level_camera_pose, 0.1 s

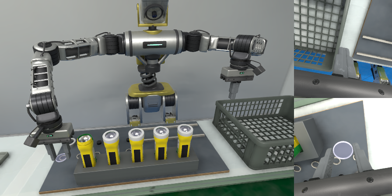R -312 433 437, 0 100 -1, -99 0 -12, 38. L 350 302 625, 0 100 0, -99 0 -11, 0. Base. Camera 520, -1 44 90, 100 2 0
R422608359500600499401500488038 L587575406500600500401500489000 B500500500

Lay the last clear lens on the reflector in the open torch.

R426594360500600500401500488037
